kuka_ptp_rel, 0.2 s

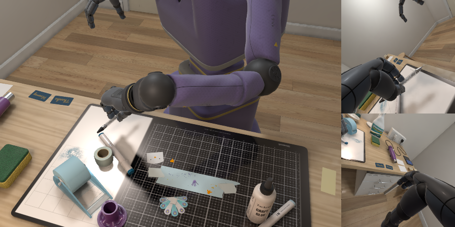R joints 101 12 -92 117 53 -98 103, 458 13 900, 0 0 -100, 100 0 0, 83, tips 17 -11 104, 26 92 107, 7 92 107. L joints 37 43 -8 87 86 -77 -57, 561 341 811, 15 -19 -97, -46 86 -24, 3, tips 17 -31 105, 26 -50 106, 7 -50 106. Torso joints 238. Camera 697 884 1338, -34 -64 -69, -88 47 0

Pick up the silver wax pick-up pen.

L: PTP_REL {A1 -4.61, A2 0.02, A3 4.29, A4 3.15, A5 1.25, A6 3.87, A7 5.45}
L: GRIP(0.0)
